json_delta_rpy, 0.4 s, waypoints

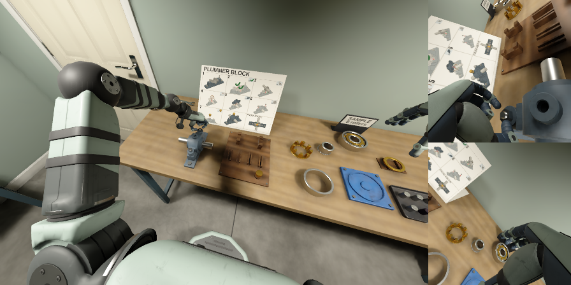R 448 -356 344, 0 0 -100, 100 0 0, 81, tips 13 -10 103, 18 89 104, 3 90 105, -11 90 102. L 583 208 80, -1 -1 -100, -62 79 0, 12, tips 14 -22 91, 14 -57 91, 5 -37 62, -8 -34 55. Base. Head 14 52. Camera 127 18 597, 60 15 -79, 25 -97 0

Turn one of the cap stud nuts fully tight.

{"right": {"position": {"x": 0.1, "y": 0.1, "z": -0.1}}, "left": {"position": {"x": -0.1, "y": 0.5, "z": -4.8}, "rotation": {"roll": 0.1, "pitch": -0.3, "yaw": 1.3}, "grip": 0.10, "thumb": {"thumb_x": 0.0, "thumb_y": -4.0, "thumb_z": 0.0}, "index": {"index_x": 0.0, "index_y": 4.0, "index_z": 0.0}, "middle": {"middle_x": 0.0, "middle_y": 0.6, "middle_z": -0.3}, "ring": {"ring_x": 0.0, "ring_y": 0.0, "ring_z": 0.1}}, "base": {"forward": -0.6, "left": -0.6, "turn_left": 0.0}}
